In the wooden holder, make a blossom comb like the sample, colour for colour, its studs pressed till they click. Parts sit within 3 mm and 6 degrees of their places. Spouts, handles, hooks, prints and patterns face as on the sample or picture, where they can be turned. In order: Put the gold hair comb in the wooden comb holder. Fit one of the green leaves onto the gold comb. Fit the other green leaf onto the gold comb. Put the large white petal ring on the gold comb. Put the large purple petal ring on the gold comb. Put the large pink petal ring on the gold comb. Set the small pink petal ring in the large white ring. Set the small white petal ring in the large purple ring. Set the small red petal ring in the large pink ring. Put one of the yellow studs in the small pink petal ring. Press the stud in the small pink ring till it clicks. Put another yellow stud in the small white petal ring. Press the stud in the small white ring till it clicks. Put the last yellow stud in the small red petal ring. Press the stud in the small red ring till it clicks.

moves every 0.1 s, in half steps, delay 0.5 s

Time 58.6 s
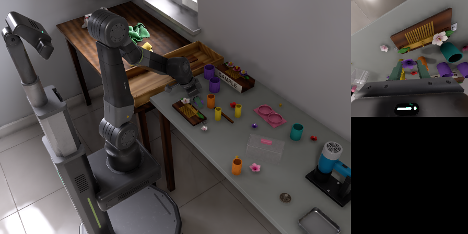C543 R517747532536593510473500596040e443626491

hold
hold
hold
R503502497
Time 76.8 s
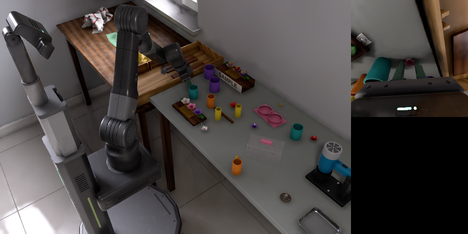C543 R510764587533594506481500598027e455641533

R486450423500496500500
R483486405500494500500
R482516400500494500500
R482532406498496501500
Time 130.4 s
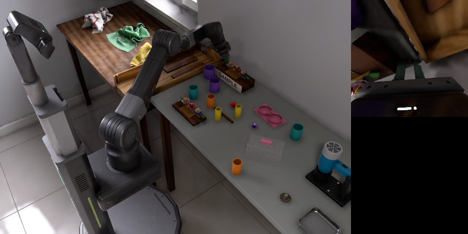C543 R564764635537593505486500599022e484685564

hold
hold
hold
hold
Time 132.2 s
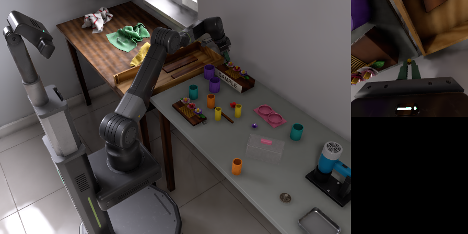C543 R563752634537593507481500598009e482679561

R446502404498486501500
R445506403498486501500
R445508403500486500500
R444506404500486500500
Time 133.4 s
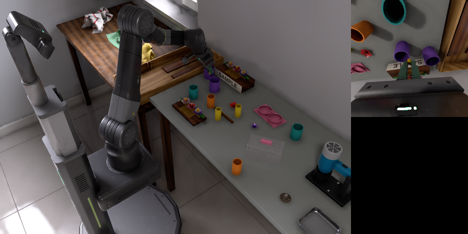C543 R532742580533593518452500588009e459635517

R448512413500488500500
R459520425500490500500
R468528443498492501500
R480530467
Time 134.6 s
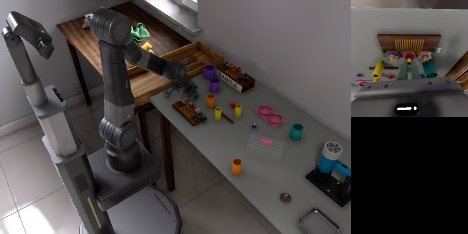C543 R510751541529593524436500577009e444627494

R503502503
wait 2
R499498498
hold
R499502498
R499506498
R499510498
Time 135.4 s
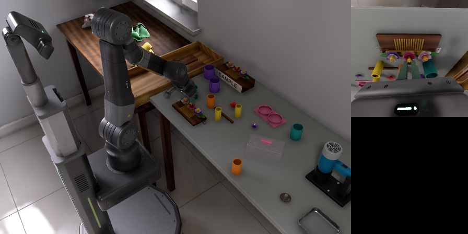C543 R510752542529593524436500577009e445627494

R500510500
R500508500
R500506500
R499508498
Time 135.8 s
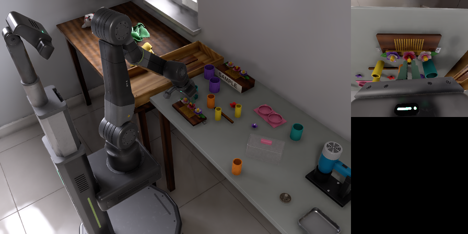C543 R510752542529593524436500577009e445627494

R499510498
hold
hold
hold
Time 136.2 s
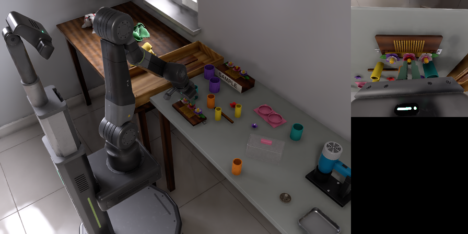C543 R510754542529593524436500577009e446627496

R500502500
R500494500
R500492500
R500492500
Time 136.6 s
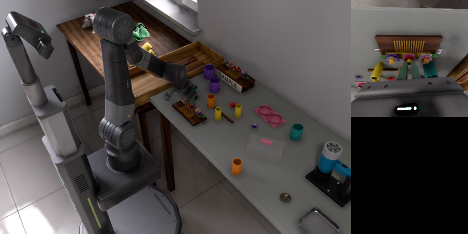C543 R510754542529592524436500577009e446627496

R500498500
R499504498
R499508498
R500508500
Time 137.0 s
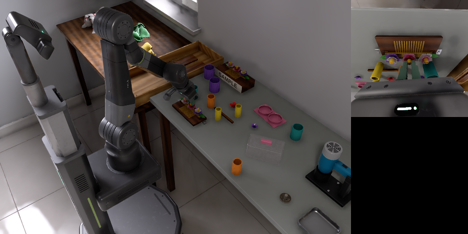C543 R510753542529593524436500577009e445627495

R500508500
hold
R499504498
hold
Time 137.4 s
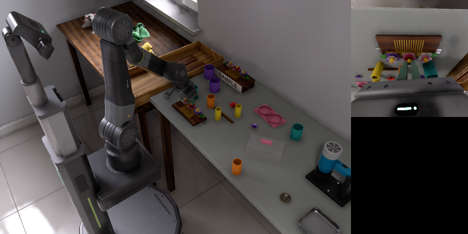C543 R510753542529593524436500577009e446627495

hold
R499498498500500500510
R499496498500500500509
hold
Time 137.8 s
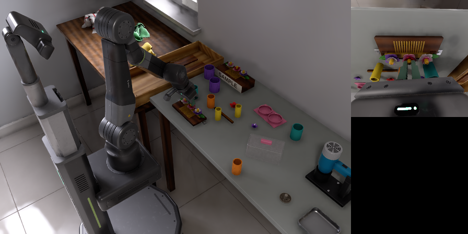C543 R510755542529593524436500577009e447627497

R500498500
R500488500
R499480498498500501495
R499484498491500510482
R499494498484500521500
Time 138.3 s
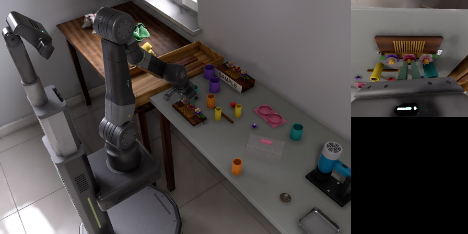C543 R510754542529593524436500577009e446627496

R499500498479500525500
R497502497478500526500
R497502497478500526500
R499502498479500525500
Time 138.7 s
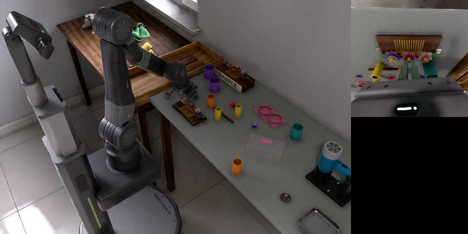C543 R510752542528593523436501577000e445627495

R499506498487500516500
R499510498
R499510498
R499508498
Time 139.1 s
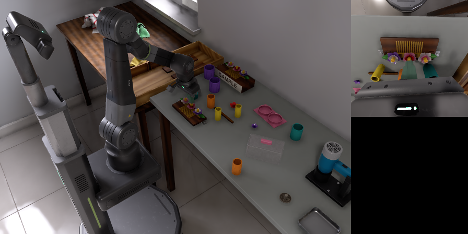C543 R510752541512599510436500577000e449628499

R499510498
R499516498
R499522498
R499526498
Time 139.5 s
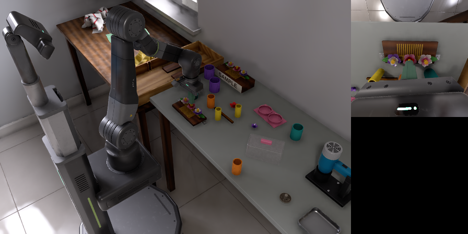C543 R509753541500600500436500577000e454630504

hold
R499526498
hold
hold
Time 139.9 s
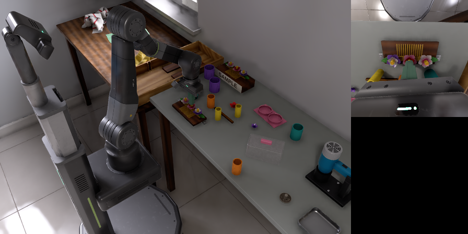C543 R510754541501600500436500576000e455630505

R499518498
R499508498
R499500498
R499492498
R499490498
hold
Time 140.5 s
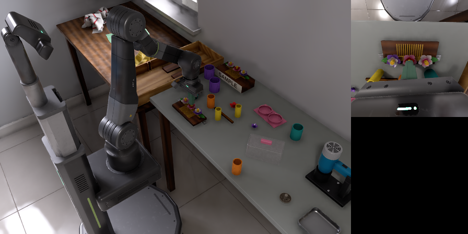C543 R510754541501600500436500576000e455630505

hold
hold
R499488498
R499476498500500500540
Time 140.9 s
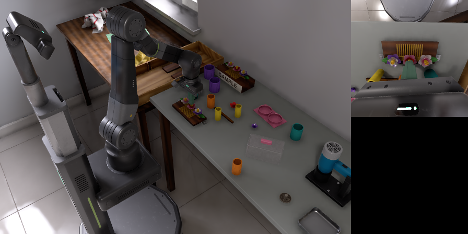C543 R509753541500600500436500577000e455630504

R500466500505502493540
R500462500511506488540
R496458498516508482540
R496460495518510478540
R495464494516508476538
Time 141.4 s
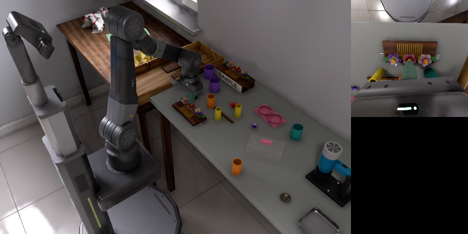C543 R509751541500600500436500577000e454630503

R496470495515508480500
R495478497511506485500
R497486497506504492500
R499492498502502496500
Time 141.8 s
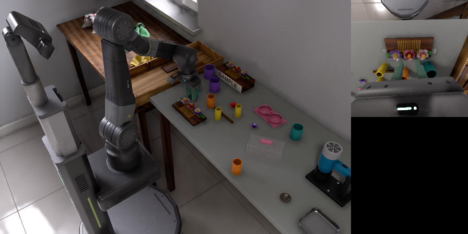C543 R509742541513599510440500580050e443626492

hold
hold
hold
R502504499500504500478
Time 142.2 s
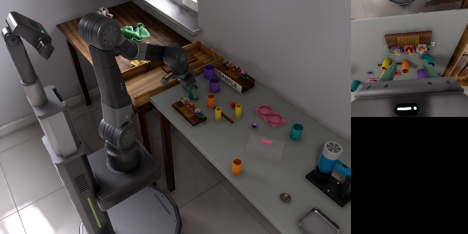C543 R508737540525595517444500583070e436626484

R502506499500510500500
R500512500500520500500
R501516502500528500500
R503518500500532500500
R502520499500536500500
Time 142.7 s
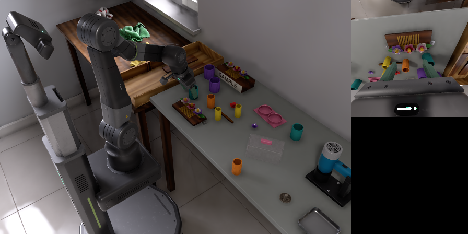C543 R508736540526595517444500583070e436625484

R502522499500536500500
R501522502500536500500
R501522502500538500500
R502520499502538499500
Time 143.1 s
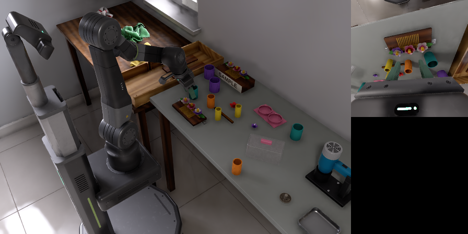C543 R509739540528595513459500591048e438626487

R502520499502536499500
R502522499500536500500
R500520500500534500500
R500518500500530500500
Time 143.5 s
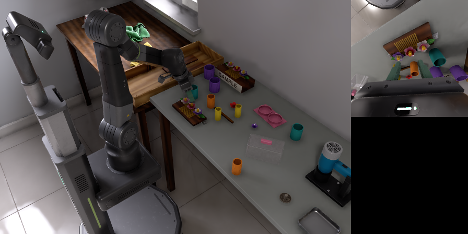C543 R509743540530595505482500598048e441626491

R500514500500522500500
R500510500500514500500
R500504500
hold
